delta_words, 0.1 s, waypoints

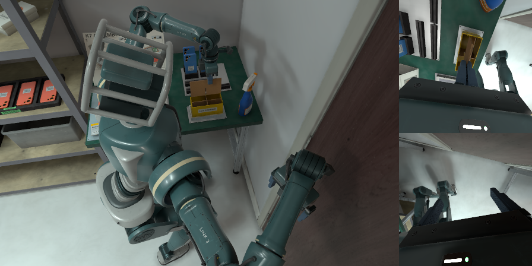R 229 746 290, 0 100 0, 54 0 -84, 110. L 21 811 858, 0 100 0, 15 0 -99, 1. Base. Camera 1739, -2 81 58, 100 3 0

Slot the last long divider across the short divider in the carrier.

R right 0 L down 21 tipaway 0 close 1 B500500500
